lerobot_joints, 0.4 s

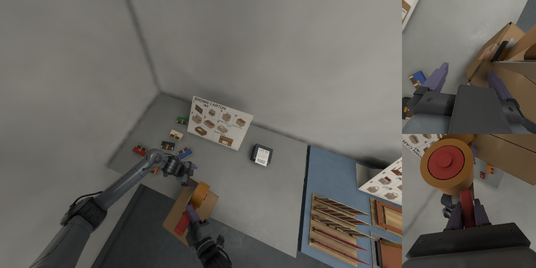R joints -17 26 -83 127 56 -20 -66, 210 53 372, 75 49 -44, -64 37 -68, 26. L joints 27 26 -53 87 -68 -27 22, 376 42 209, -8 -45 -89, -99 11 3, 94. Torso joints 760. Base. Head 0 63. Camera 223 0 1033, 45 0 -89, 0 -100 0
{"right_j1.pos": -17.0, "right_j2.pos": 26.3, "right_j3.pos": -83.4, "right_j4.pos": 127.2, "right_j5.pos": 56.1, "right_j6.pos": -20.1, "right_j7.pos": -65.7, "right_grip.pos": 28, "left_j1.pos": 26.8, "left_j2.pos": 26.5, "left_j3.pos": -53.0, "left_j4.pos": 86.8, "left_j5.pos": -67.7, "left_j6.pos": -27.3, "left_j7.pos": 22.1, "left_grip.pos": 100, "t1.pos": 760.3, "forward.pos": 0.0, "left.pos": 0.0, "turn_left.pos": 0.0, "pan.pos": -0.1, "tilt.pos": 63.1}

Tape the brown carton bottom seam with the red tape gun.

{"right_j1.pos": -16.7, "right_j2.pos": 26.0, "right_j3.pos": -84.7, "right_j4.pos": 126.7, "right_j5.pos": 56.7, "right_j6.pos": -20.5, "right_j7.pos": -64.1, "right_grip.pos": 11, "left_j1.pos": 25.7, "left_j2.pos": 26.9, "left_j3.pos": -53.3, "left_j4.pos": 87.5, "left_j5.pos": -64.8, "left_j6.pos": -28.4, "left_j7.pos": 20.4, "left_grip.pos": 100, "t1.pos": 759.6, "forward.pos": -0.1, "left.pos": 0.2, "turn_left.pos": 0.0, "pan.pos": 0.0, "tilt.pos": 63.1}
